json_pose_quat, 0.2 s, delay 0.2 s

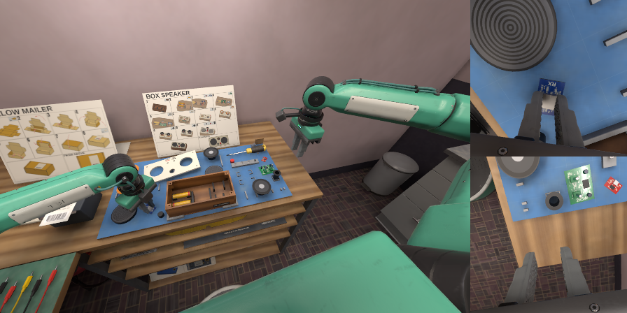R 478 -377 182, 1 0 -100, 100 -8 1, 27. L 518 178 24, 0 0 -100, 76 -66 0, 15. Base. Camera 133 -27 576, 68 -23 -70, -32 -95 0
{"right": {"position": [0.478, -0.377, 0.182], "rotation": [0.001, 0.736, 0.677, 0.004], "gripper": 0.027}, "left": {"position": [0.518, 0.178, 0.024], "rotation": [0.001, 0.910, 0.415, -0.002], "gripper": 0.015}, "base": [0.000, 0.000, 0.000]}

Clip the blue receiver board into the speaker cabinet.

{"right": {"position": [0.478, -0.376, 0.182]}, "left": {"position": [0.519, 0.172, 0.055], "rotation": [0.001, 0.922, 0.388, -0.003], "gripper": 0.000}}
